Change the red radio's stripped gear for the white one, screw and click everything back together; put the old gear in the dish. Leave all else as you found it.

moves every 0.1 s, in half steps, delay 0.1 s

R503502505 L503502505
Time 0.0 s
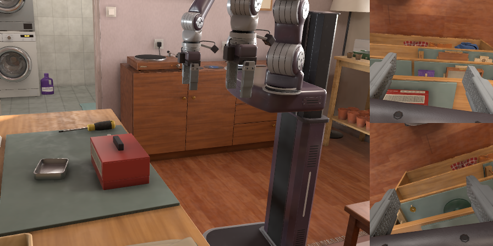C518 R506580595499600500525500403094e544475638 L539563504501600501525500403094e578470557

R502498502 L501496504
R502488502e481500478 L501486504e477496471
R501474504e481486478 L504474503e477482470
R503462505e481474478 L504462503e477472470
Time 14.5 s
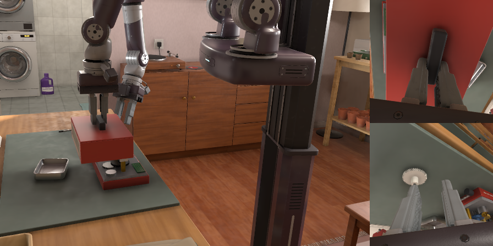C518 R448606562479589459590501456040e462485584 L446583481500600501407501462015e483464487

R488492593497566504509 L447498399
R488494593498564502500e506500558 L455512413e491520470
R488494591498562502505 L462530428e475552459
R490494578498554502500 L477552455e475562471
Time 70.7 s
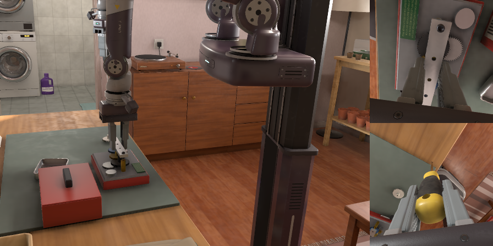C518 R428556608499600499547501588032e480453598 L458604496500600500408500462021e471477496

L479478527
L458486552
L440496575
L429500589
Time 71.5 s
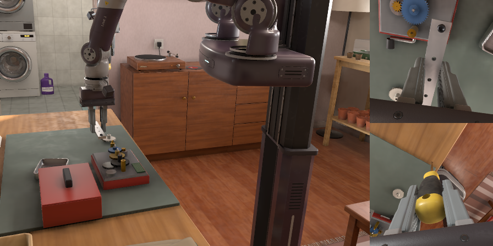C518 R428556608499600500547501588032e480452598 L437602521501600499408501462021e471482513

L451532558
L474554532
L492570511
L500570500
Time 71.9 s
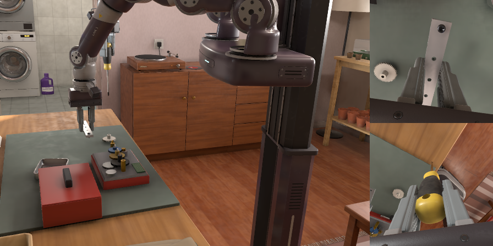C518 R428556608499600499547501588032e480452598 L426608533501600499408501462021e469497519

L502558498
L503540496
L503526496502500502514
L500512498
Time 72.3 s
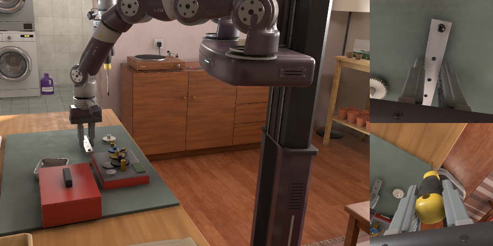C518 R428556608499600499547501588032e480452598 L426621534501600499408500462021e468509520

L502504498
hold
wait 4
L503498496
hold
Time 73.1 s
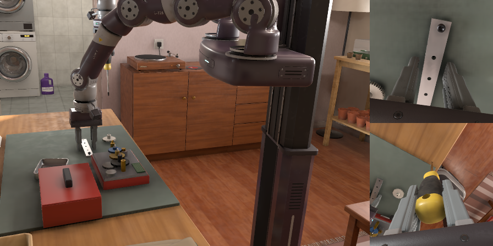C518 R428556608499600499547501588032e480452598 L426623534500600500408500462035e468510519

hold
hold
L502484498
L505470497
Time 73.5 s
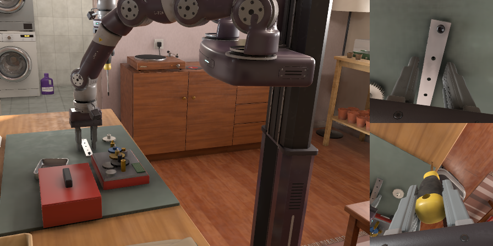C518 R428556608499600499547501588032e480452598 L426623533500600500408500462035e468510519

L507458493
L515450486500500500497
L534446467
R502496498502500502500 L554446445
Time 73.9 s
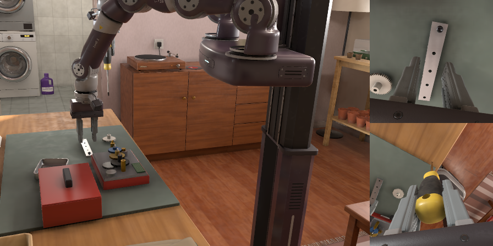C518 R428556608499600499547501588032e480452598 L430612530499600500408499462032e469496518

L567446433
R505496497 L572446427498500498497
L574448428
L572452427
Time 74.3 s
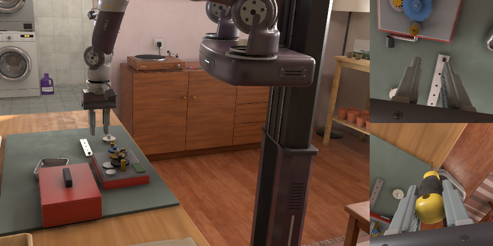C518 R428556608498600500547501588032e481452598 L442602518499600500408499462029e471482512

L564472436
L552496448
L532518469
L512530488
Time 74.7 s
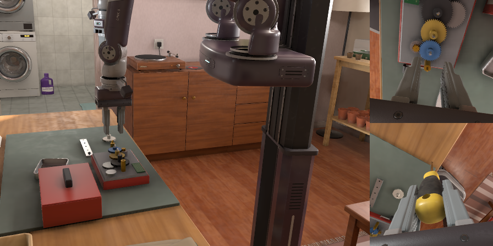C518 R428556608498600500547501588032e481452598 L454599506500600500408500462029e473473504

L502524498
hold
hold
hold
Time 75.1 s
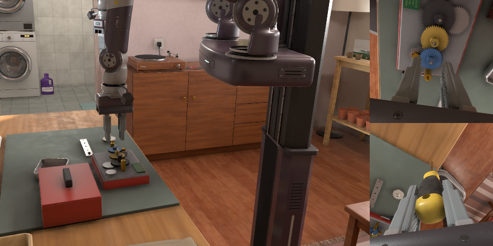C518 R428556608498600500547501588032e481452597 L454602506500600500408500462029e472476504

L502508498
L502520500502498500500
L502524500
L502522500
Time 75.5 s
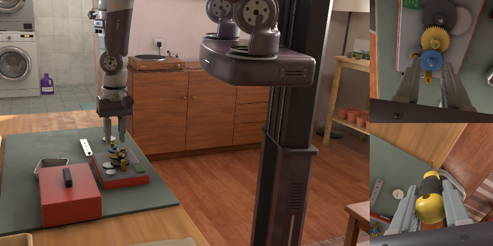C518 R428556608498600500547501588032e481452597 L454605506500600500408500461029e471478504

R502498498 L500520500500500502500
L502520498
L504512499
hold
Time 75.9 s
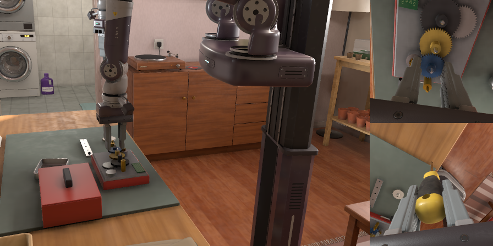C518 R428556608498600500547501588032e481452598 L454610506500600500408500461029e470482504

hold
L500498498500500500495
hold
L502498498500500500495
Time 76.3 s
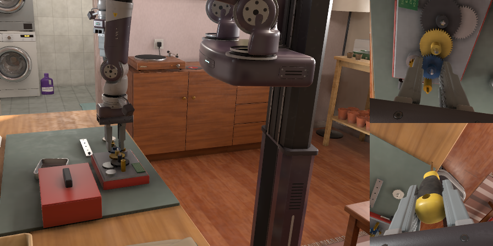C518 R428556608498600500547501588032e481452598 L454610506500600500408500461024e470483504

hold
L502498500500500500495
hold
L502498498500500500495
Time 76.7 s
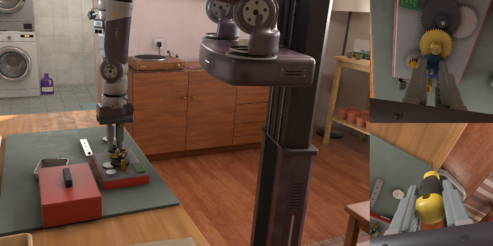C518 R428556608498600500547501588032e480452597 L454610507500600500408500461015e470483504

hold
L502500498500500500496
hold
hold
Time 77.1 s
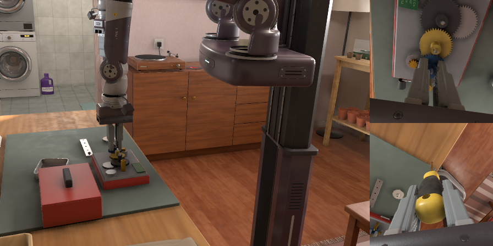C518 R428556608498600500547501588032e480452597 L454610506500600500408500461012e470483504

hold
L502488498
L502476498
L502462498
L505458497
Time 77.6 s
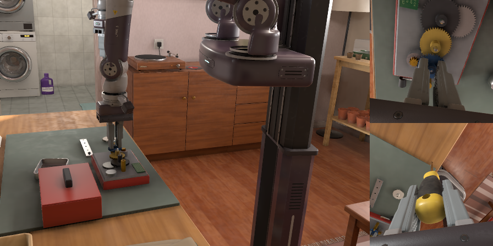C518 R428556608498600500547501588032e480452598 L454607506500600500408500461012e471479504

L509462481
L517474460
L528488432
L536496409
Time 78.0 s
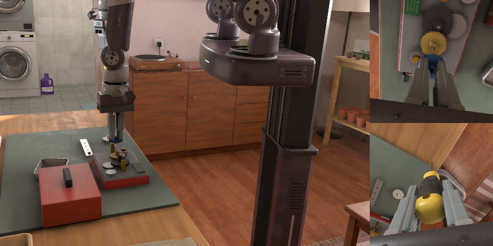C518 R428556608498600500547501588032e480452598 L456600501500600500408500461012e473473498

L543500396
L543502392
Re498500500 L544502390e525502407
L544504398
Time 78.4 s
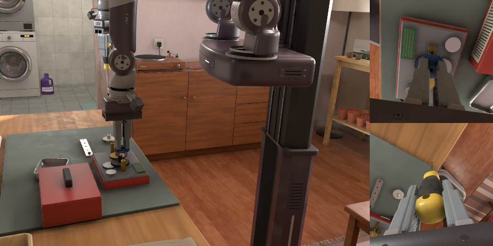C518 R428556608498600500547501588032e480452598 L464600483500600500408500461012e474472484

L535520417
L521538441
L508556467
L500564488
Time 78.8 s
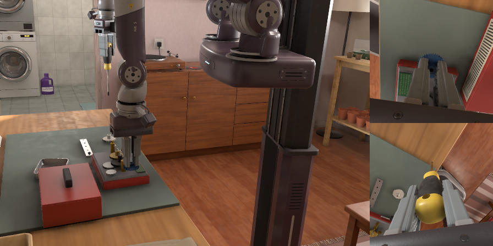C518 R428556608498600500547501588032e481452598 L471605466500600501408500461012e477477468

L496560499
L500548502
L502534500
L502524500500500502516
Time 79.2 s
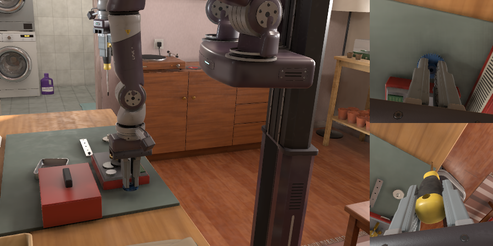C518 R428556608498600500547501588032e480452597 L471617464501600501408501461012e475489465

Le555520524
L502502500e557510524
Le557508524
Le557508524
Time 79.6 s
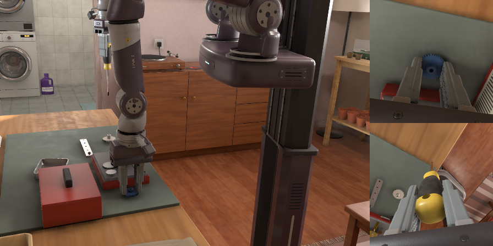C518 R428556608498600500547501588032e480452597 L471620464500600501408500461028e474492465

Le557508524
Le557508524
Le557508524
Le557508522
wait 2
L502486500
L502472500
L502458500
L502450502
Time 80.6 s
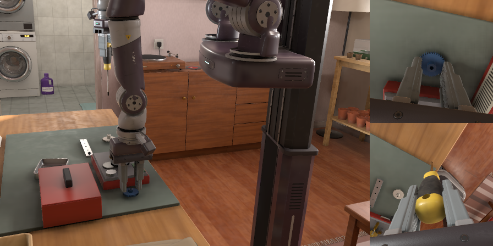C518 R428556608498600500547501588032e480452598 L471618464500600501408500461028e475489465

L498440512
L493440529
L482456558
L471478582
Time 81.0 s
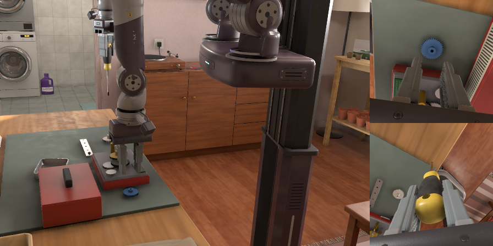C518 R428556608498600500547501588032e480452598 L470606467499600500408500461028e477478469

L471492582
L477496571
L481496564
L485498552
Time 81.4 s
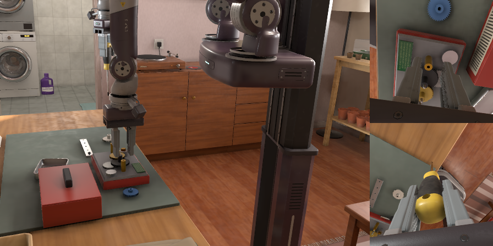C518 R428556608498600500547501588032e480452597 L463603482500600500408500461028e474475484

L488498543
L489498537
L488496534
L488496532
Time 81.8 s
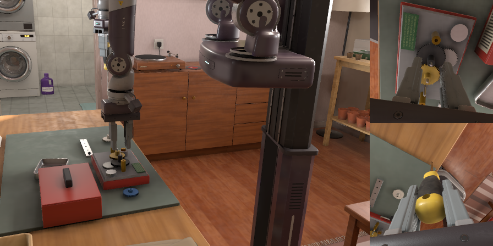C518 R428556608498600500547501588032e481452597 L460602492500600500408500461028e473475492

L488498532
L490502531
L495502519
hold
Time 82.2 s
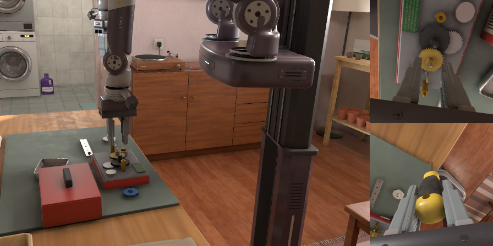C518 R428556608498600500547501588032e480452597 L457602499500600500408500461028e473476498

hold
hold
L503510496
L501522496
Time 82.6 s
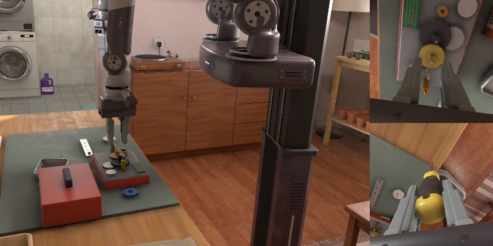C518 R428556608498600500547501588032e480452597 L457603500500600500408500461028e472477499

L500528498
L500526500
L502524500
L502522498
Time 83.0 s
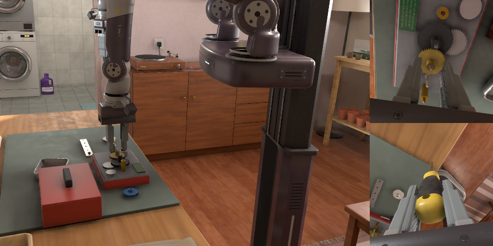C518 R428556608498600500547501588032e480452597 L457609500500600500408500461028e470482499

L502512498
L502504498
hold
L502498498502500500495
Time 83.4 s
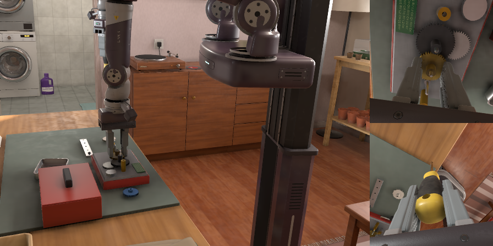C518 R428556608498600500547501588032e481452598 L457611499500600500408500461028e470484499

hold
L502498500500502500495
hold
L502498498500500500495
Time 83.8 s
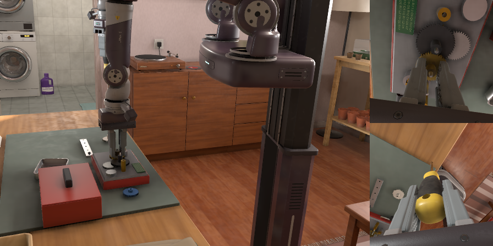C518 R428556608498600500547501588032e480452597 L457611499500600500408500461018e470484498

hold
L502498498500500500496
hold
L502500498500500502496
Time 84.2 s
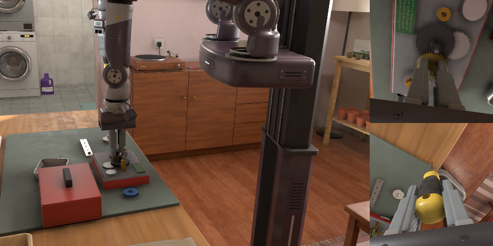C518 R428556608498600500547501588032e480452597 L457611499500600500408500461012e470484498

hold
L502498500500500500500
hold
hold
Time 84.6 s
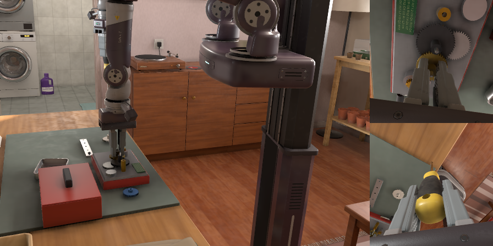C518 R428556608498600500547501588032e480452598 L457611500500600500408500462012e470484499

L502486498
L502470498
L502456498
L500450498
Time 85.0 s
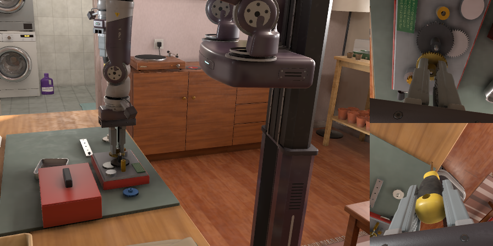C518 R428556608498600500547501588032e480452597 L457608500500600500408500461012e471481499

L489446496
L467452492
L431484486
L400520482
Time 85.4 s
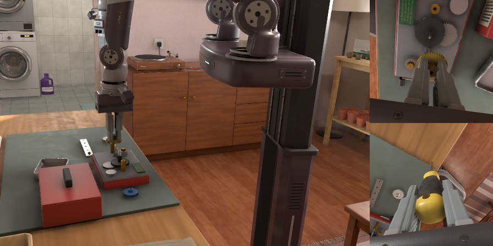C518 R428556608498600500547501588032e480452598 L453598499500600500408500461012e474472497

L386538480
L382540479
L388538480
L398534482
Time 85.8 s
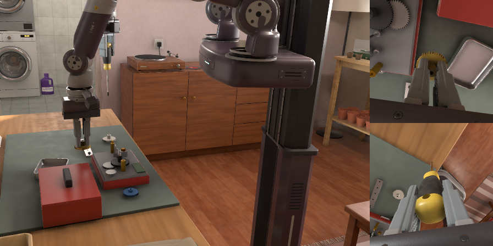C518 R428556608498600500547501588032e480452597 L430604495501600500408501461012e468487494

L423528488
L446524493
L472514495
hold
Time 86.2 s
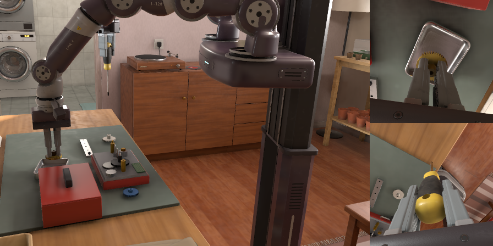C518 R428556608498600500547501588032e481452598 L413611492501600500408501461012e464505492

hold
hold
hold
L507510493
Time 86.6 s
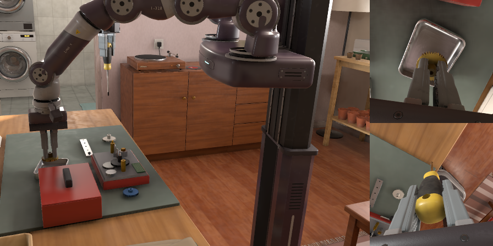C518 R428556608498600500547501588032e481452598 L412612491500600500408500461012e464506492

L508522489
L508528491
L505526497
L502520498
